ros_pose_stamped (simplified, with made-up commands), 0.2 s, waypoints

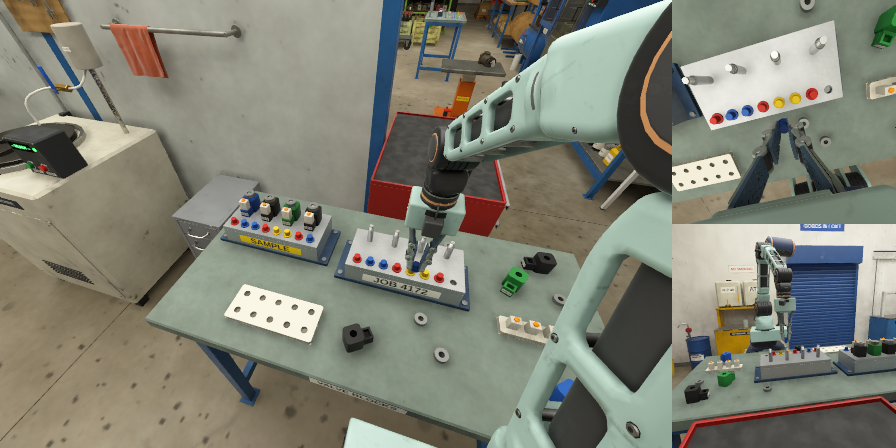R 422 93 152, -1 0 -100, 0 -100 0, 14. Base. Head 17 44. Camera -1 158 640, 69 21 -69, 29 -96 0
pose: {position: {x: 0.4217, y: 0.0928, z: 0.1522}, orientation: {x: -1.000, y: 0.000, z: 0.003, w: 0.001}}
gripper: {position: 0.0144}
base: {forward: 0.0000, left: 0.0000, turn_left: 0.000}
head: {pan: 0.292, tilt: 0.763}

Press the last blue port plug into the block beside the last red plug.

pose: {position: {x: 0.4352, y: 0.0446, z: 0.1587}, orientation: {x: -1.000, y: 0.000, z: 0.002, w: -0.003}}
gripper: {position: 0.0067}
base: {forward: -0.0001, left: 0.0000, turn_left: 0.000}
